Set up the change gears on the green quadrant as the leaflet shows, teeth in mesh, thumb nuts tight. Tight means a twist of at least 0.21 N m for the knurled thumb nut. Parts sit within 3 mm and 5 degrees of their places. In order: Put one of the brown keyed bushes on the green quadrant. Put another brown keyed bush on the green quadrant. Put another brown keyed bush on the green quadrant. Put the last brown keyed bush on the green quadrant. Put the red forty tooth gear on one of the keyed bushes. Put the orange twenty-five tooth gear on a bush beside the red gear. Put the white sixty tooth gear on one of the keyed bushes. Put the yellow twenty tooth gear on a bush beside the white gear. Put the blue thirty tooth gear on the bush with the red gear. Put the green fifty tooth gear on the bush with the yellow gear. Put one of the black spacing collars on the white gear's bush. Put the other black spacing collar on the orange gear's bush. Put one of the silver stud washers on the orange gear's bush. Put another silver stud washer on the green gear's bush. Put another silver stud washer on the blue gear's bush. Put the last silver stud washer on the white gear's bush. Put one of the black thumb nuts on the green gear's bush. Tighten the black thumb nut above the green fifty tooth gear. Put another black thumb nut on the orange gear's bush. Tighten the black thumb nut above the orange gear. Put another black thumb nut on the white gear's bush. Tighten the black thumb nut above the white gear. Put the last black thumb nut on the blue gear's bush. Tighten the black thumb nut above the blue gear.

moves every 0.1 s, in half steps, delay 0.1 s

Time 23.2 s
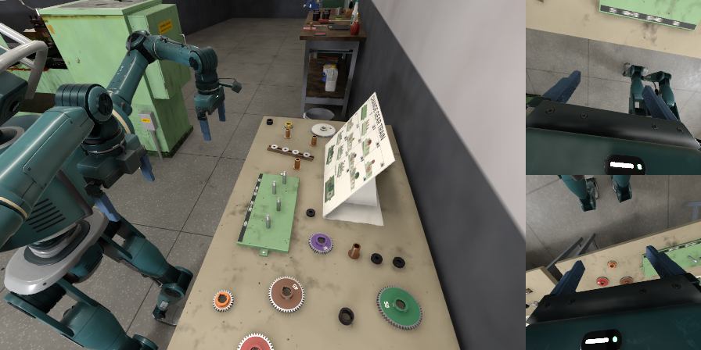C542 R427598345501600500528500596110e416556272 L457609432499600500472500404110e399558479

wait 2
L504502500498500498500
L512504499499502494500
L518506498497502490500
L525508497496502485500e496506504
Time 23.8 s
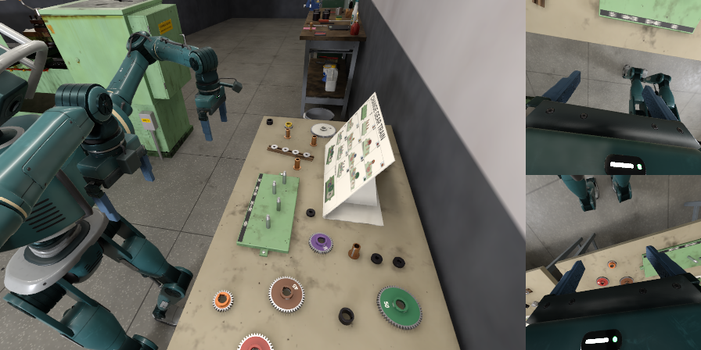C542 R427598345501600500528500596110e416556272 L459610432504600499472500404110e399559480

L532510498494504481500e496508504
L539510494492506479500e497514506
L547510493493506475500e499518508
L551508492493508471500e499520508
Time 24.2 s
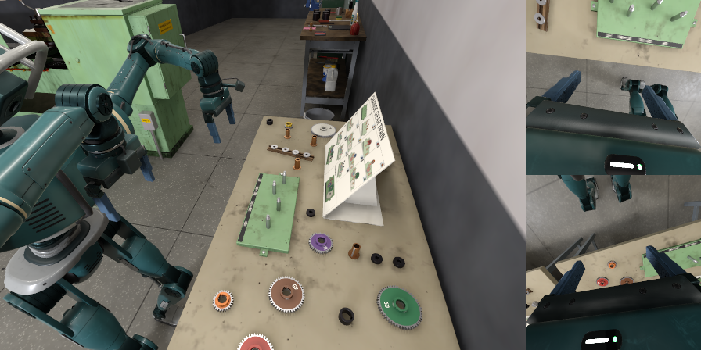C542 R427598345501600500528500596110e416556272 L468613431519598493468500405110e398562481

L556504488492512467500e497522510
L560502483490514463500e497526510
L565496479491516459500
L566490473491518457500
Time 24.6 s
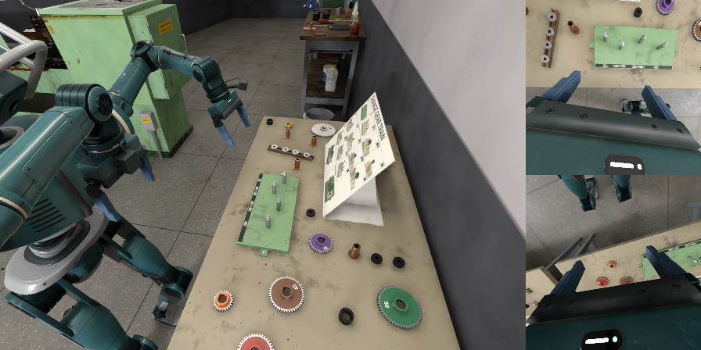C542 R427598345501600500528500596110e416556272 L481613428544588484459504409110e398568483

L562482467489522452500
L559476459490526448500e501532508
L554466448492528447500e509536507
L543458439492532445500e512534503
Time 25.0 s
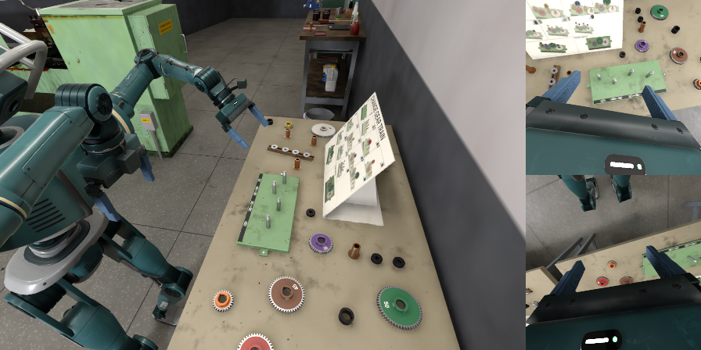C542 R427597345501600500528500596110e416556272 L494608419569565467446516417110e399575485

L530452429493536443500e512536503
L515444419491540439500e514536502
L498440409491544437500e516534502
L475438402491548437500e520532498
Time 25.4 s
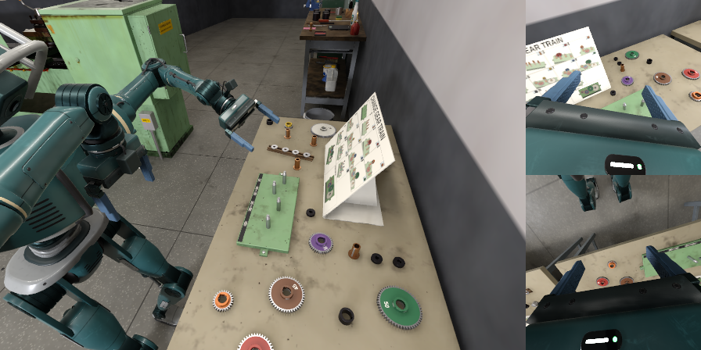C542 R427598345501600500528500596110e416556272 L498596402576528442436539434110e403583485

L453434398492550435500
L431434399494552433500
L408434407494556429500
L392436425497556425500
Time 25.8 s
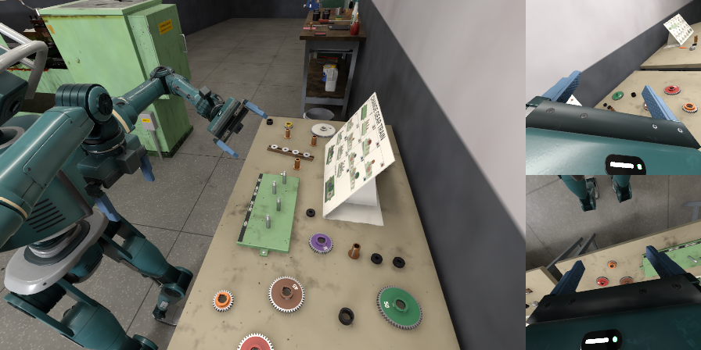C542 R427598345501600500528500596110e416556272 L484582380552490415442569457110e408589484

L385446446503552424500
L389464467511546427500
L399484482518542432500
L408508491524540436500
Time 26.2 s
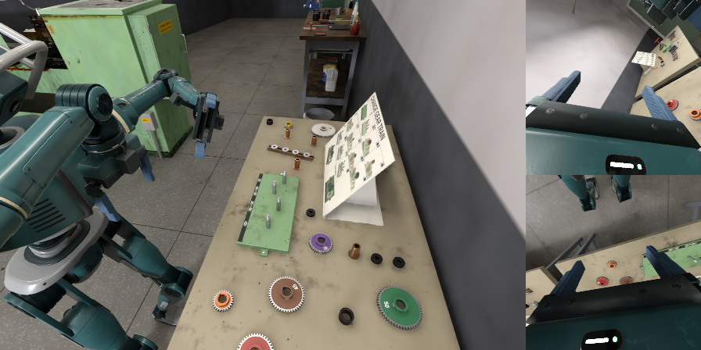C542 R427598345501600500528500596110e416556272 L460573371508481402477595479110e410590484

L414532494529542443500
L420554497534542450500e515508496
L429572502539542456500e525510493
Re498498500 L443584507545542461500e527496489
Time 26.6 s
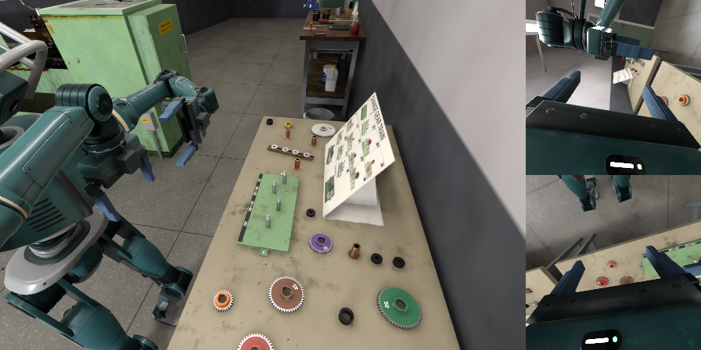C542 R427597345501600500528500596110e416556272 L442584370474509404514599505110e412591483

L458592517549538463500
L464608530559540457500
L479616542565538457500
Re500500502 L503592545556526466500e530490485
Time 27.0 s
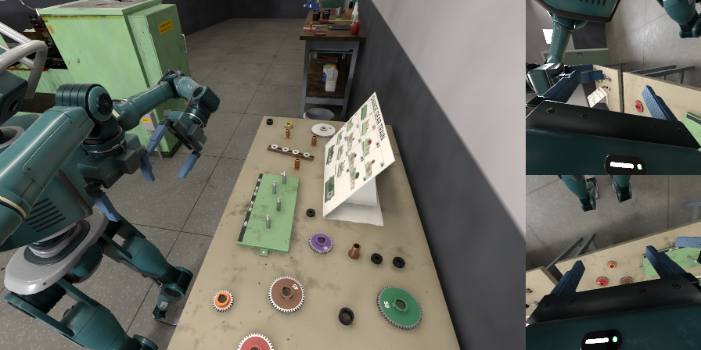C542 R427598345501600500528500596110e416556272 L435604376459551424544584533110e419590480

L517574548552518470500
L528562552550512470500
L534554552548508471500
L538542553546506471500
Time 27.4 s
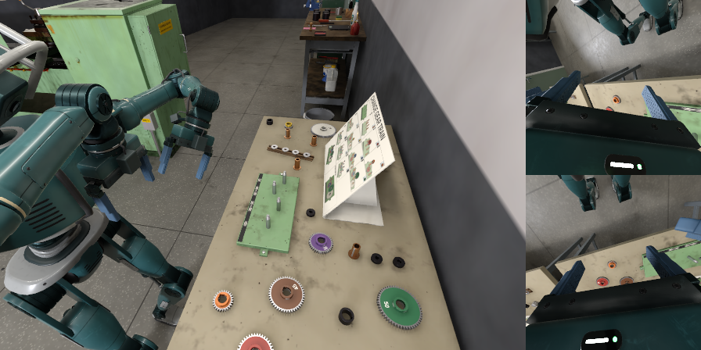C542 R427598345501600500528500596110e416556272 L441619387468582454564555554110e424588477

L542530551541502473500
L541520547537500476500e516486488
L539514543533498478500
L538508539529498479500
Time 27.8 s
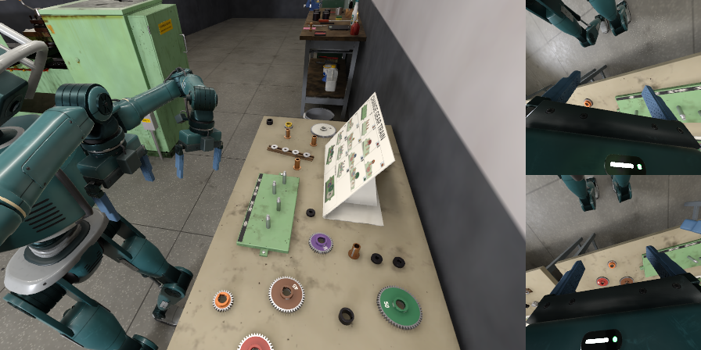C542 R427598345501600500528500596110e416556272 L450624397485597480572525565110e427586475

L532504534526498483500
L527500527522496486500
L522498521518496488500
L516496516513498489500
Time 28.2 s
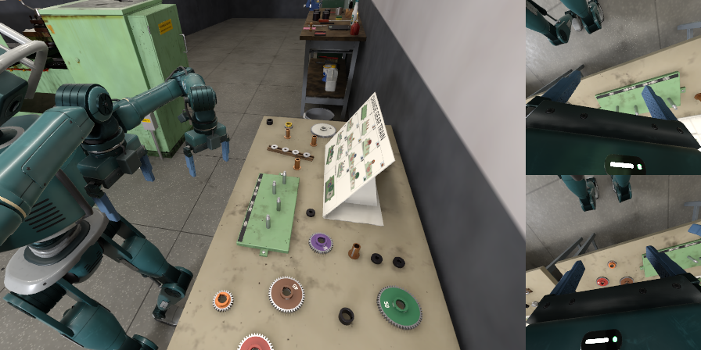C542 R427598345501600500528500596110e416556272 L456625404496600496572505569110e430585473

L511498511507498493500
L505498507
L502500502502500500500
L500500500
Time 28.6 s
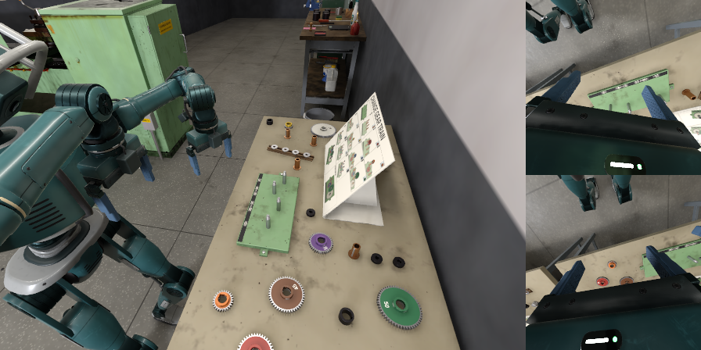C542 R427598345501600500528500596110e416556272 L457624405499600500571501570110e430585473

hold
hold
hold
B502503500
B504507501
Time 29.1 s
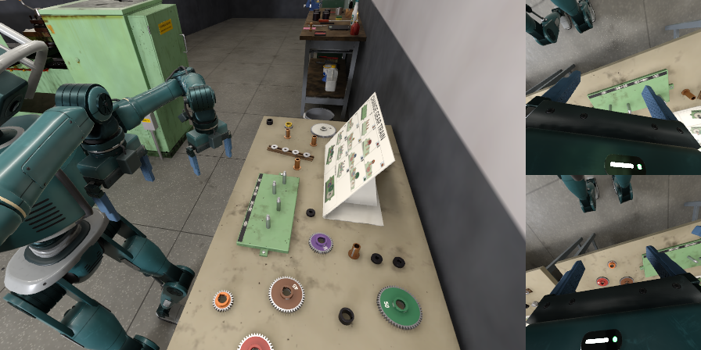C542 R427597345501600500528500596110e416556272 L457624405499600500571500570110e430585473

B506511502
B508515502
B511519502
B513522503
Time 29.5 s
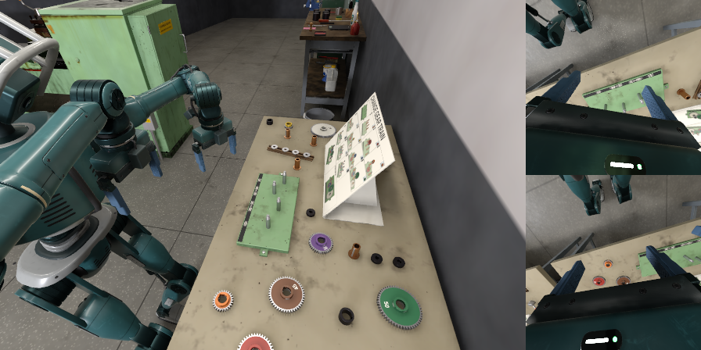C542 R432597351501600500527500596110e422556278 L462624411499600500571500570110e435585479

B514525504
B515528504
B517530504
B519533504
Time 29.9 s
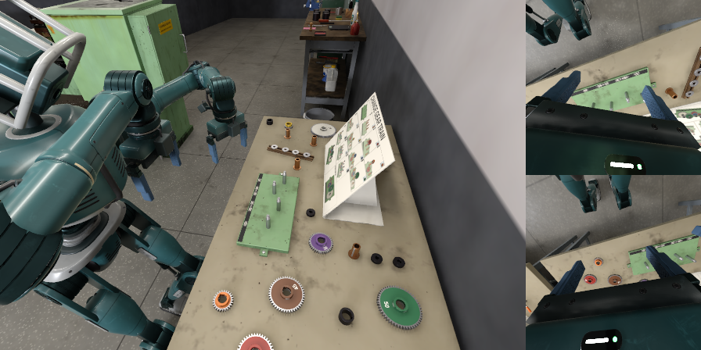C542 R442597362501600500526500597110e433556288 L472624422499600500570501571110e443585489

B520535505
B520536505
B521537505
B521537505
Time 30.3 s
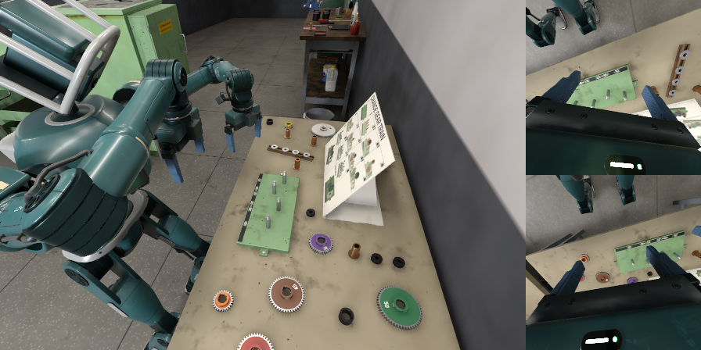C542 R455598376501600500524500597110e447556302 L484624437499600500569501572110e454585503

B521537505
B521537505
B521537505
B520536505
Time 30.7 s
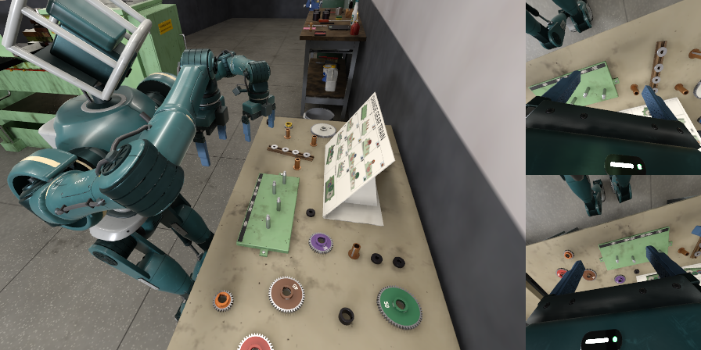C542 R469598391501600500523500597110e461556317 L496624452499600500568501573110e466585518

B519534505
B518532505
B517530504
B516528503
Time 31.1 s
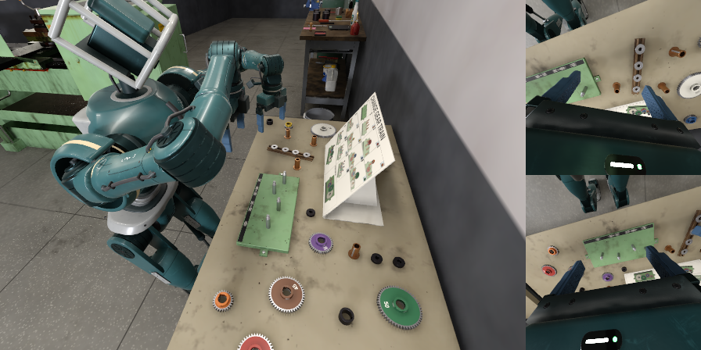C542 R480598404501600500522500598110e473556330 L506624466499600500567501574110e475585531

B514524503
B512521503
B510517503
B507514502
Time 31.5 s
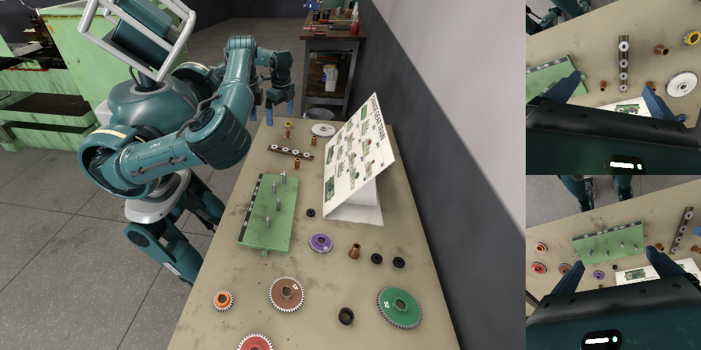C542 R487598413501600500521500598110e482556339 L513624475499600500566501575110e481585540

B505510501
B503506501
hold
hold
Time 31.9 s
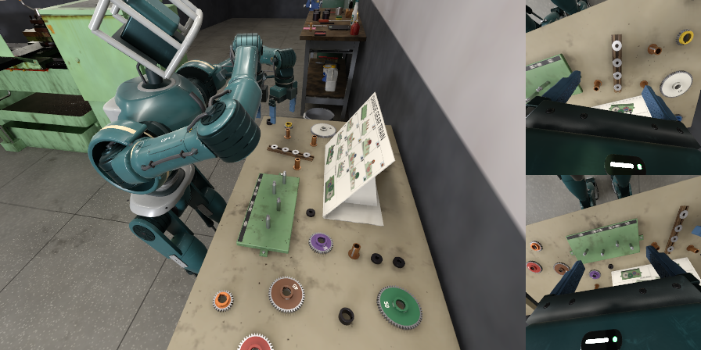C542 R490598416501600500520500598110e484556342 L515625478499600500566501575110e483585543

R501500496500502500500 L500500498500498500460
R508500481500508500500 L503506494500486500460
R516500458500516500500 L507512487500470500460
R526500428500530500500 L513518476500450498460
